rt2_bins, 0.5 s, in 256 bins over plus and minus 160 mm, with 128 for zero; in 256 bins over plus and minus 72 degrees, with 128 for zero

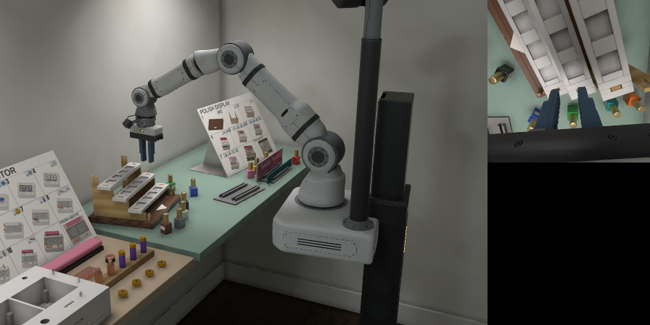R 694 -59 166, 0 0 -100, 98 -20 0, 23. Camera -242 1734 807, 29 -90 -31, -95 -31 1

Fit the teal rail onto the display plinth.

0 52 53 121 128 128 48 204
